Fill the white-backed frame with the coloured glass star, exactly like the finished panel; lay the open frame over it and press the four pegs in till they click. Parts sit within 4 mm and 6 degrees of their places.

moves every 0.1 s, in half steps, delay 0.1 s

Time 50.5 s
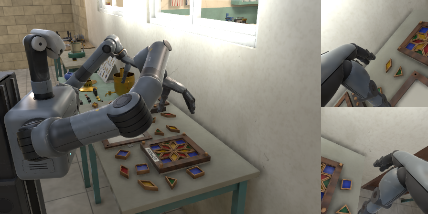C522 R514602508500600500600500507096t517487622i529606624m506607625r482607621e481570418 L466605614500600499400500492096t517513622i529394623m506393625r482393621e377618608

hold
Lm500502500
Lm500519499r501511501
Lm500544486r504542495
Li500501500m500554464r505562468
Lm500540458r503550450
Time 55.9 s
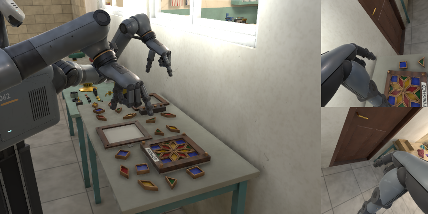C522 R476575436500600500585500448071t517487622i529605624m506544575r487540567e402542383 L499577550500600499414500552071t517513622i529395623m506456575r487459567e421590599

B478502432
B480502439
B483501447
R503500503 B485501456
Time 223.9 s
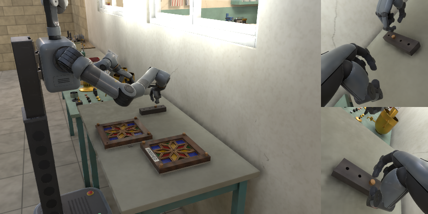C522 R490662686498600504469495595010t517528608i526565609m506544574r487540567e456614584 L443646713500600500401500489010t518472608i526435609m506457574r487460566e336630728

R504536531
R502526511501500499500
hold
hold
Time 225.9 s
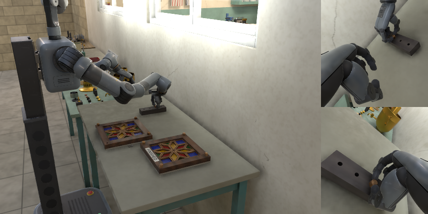C522 R491673693498600505467494594003t516531607i525558608m506544570r487540563e454615596 L443646713500600500401500489010t518472608i526435609m506457574r487460566e336630728

R499450496m500500497r500500497
R495440483
R490444461501504501500i499489494m500500497r500501497
R482464428501508501500
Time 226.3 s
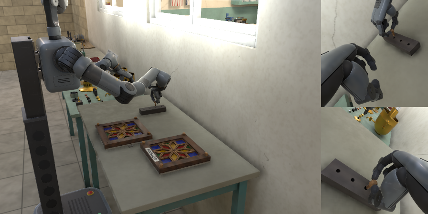C522 R491663690498600506468494594003t516532607i525558609m506544567r487540559e455614592 L443646713500600500401500489010t518472608i526435609m506457574r487460566e336630728

R473488398500510500500
R467500382499510501500t503511495m500501498r500501499e470508376
R464502382500508503500
R463502383500508503500
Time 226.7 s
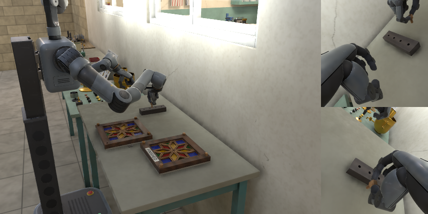C522 R484660666499600506475494597003t516532607i525558609m506545564r487542557e450616563 L443646713500600500401500489010t518472608i526435609m506457574r487460566e336630728

R460502383500506503500
R459502384499504501500
R454502385
R453502387
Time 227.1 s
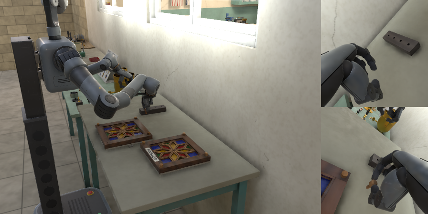C522 R475660641499600506479494598003t516532607i525558609m506545564r487542557e437611540 L443646713500600500401500489010t518472608i526435609m506457574r487460566e336630728

R448502388500496503500
R444502389500492503500
R441504392499490501500
R438504394499488501500
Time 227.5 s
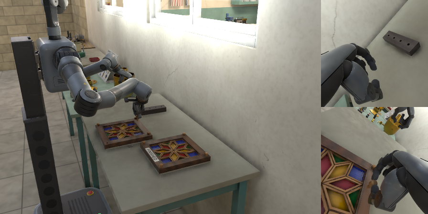C522 R465660620498600506475494597003t516532607i525558609m506545564r487542557e426601526 L443646713500600500401500489010t518472608i526435609m506457574r487460566e336630728

R434502396499484501500e418442453
R428502398499478501500e409456461
R425502401500476500500e404464470
R425502404500476500500
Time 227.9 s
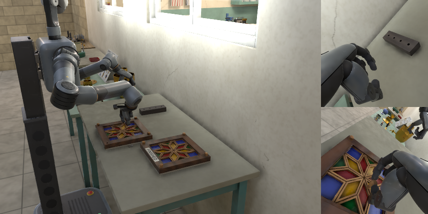C522 R451660598497600506463494593003t516532607i525558609m506545564r487542557e408589515 L443647713500600500401500489010t518472608i526435609m506457574r487460566e336630728

R426502405500476500500
R435506416499478501500
R447512432499482501500e433490500
R463524453499486501500e452512506
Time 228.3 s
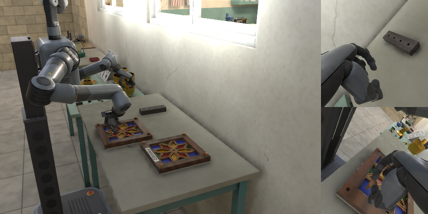C522 R434661578497600505447494584003t516532607i525558609m506545564r487542557e384583511 L443646713500600500401500489010t518472608i526435609m506457574r487460566e336630728

R479532470500492500500e471518507
R491524484
hold
hold
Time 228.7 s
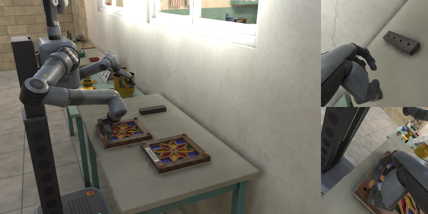C522 R432666574497600505444494582003t516532607i525558609m506545564r487542557e380585512 L443646713500600500401500489010t518472608i526435609m506457574r487460566e336630728

hold
R501502499500500503500
R503504497501500504500
R503506497
R501508499
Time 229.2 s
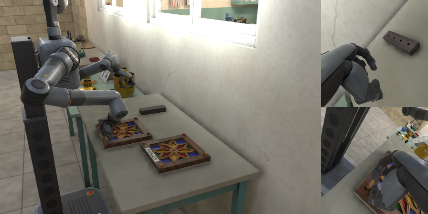C522 R432666574495600506444492582003t516532607i525558609m506545564r487542557e381586512 L443646713500600500401500489010t518472608i526435609m506457574r487460566e336630728

R499512499
R499512499
R500508500
hold
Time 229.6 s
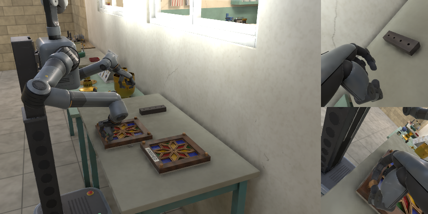C522 R432668574495600506444492582003t516532607i525558609m506545564r487542557e382587512 L443646713500600500401500489010t518472608i526435609m506457574r487460566e336630728

hold
hold
R500510500t504514494i499487492r500501500
R500518500t506522488i499480486m500500501
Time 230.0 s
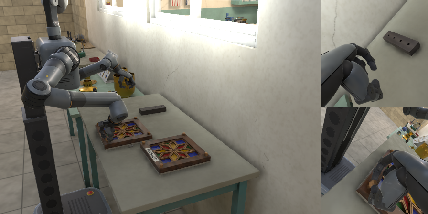C522 R432669574495600506444492582003t516532607i525558609m506545564r487542557e382587512 L443646713500600500401500489010t518472608i526435609m506457574r487460566e336630728

R500524500t506526484i498477482
R500522500t505520489i499481487m500499500
R500514497t502507497i500493496m500500499
R500504497t501499500i500501500
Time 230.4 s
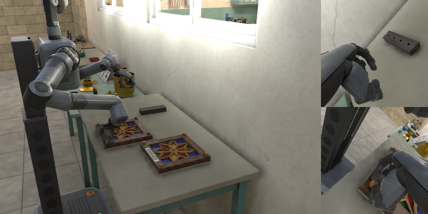C522 R432672574495600506444492582003t516532607i525558609m506545564r486543557e383588513 L443646713500600500401500489010t518472608i526435609m506457574r487460566e336630728

R500498497t501498500
R500494500t501497500i500502500
R500488500t500497500i500502500
R500482500t500496500i501506500m500500502r500499501
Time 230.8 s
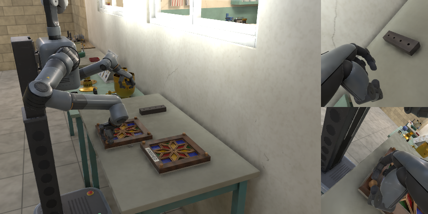C522 R432671574495600506444492582006t517530607i525560609m506545563r486543557e383588513 L443646713500600500401500489010t518472608i526435609m506457574r487460566e336630728

R496480504t500498500m500499506r500499505
R491482508m500500506r500497507
R488488513t501500501i500501500m500500506r500498507
R486496515m500500505r500499505
